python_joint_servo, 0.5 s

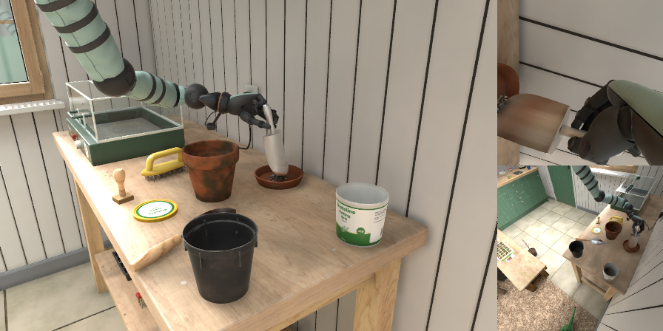R joints -126 26 52 74 -10 -61, -39 562 176, 91 19 -36, -16 98 10, 9, tips 15 36 124, 22 60 125, 5 59 125, -12 43 56, -28 40 51. Torso joints 581. Base. Camera 817 -63 453, -79 50 -36, 55 84 -3
arm.servo_j([-2.194, 0.456, 0.909, 1.290, -0.177, -1.057])
arm.gripper.move(0.009)
arm.move_thumb(0.015, 0.036, 0.124)
arm.move_index(0.022, 0.060, 0.125)
arm.move_middle(0.005, 0.059, 0.125)
arm.move_ring(-0.012, 0.043, 0.056)
arm.move_little(-0.028, 0.040, 0.051)
torso.move(0.581)
base.move(0.000, 0.000, 0.000)

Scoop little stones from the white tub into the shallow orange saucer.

arm.servo_j([-2.187, 0.409, 1.110, 1.303, -0.227, -1.198])
arm.gripper.move(0.000)
arm.move_thumb(0.019, 0.059, 0.115)
arm.move_index(0.021, 0.046, 0.119)
arm.move_middle(0.005, 0.049, 0.120)
arm.move_little(-0.027, 0.040, 0.051)
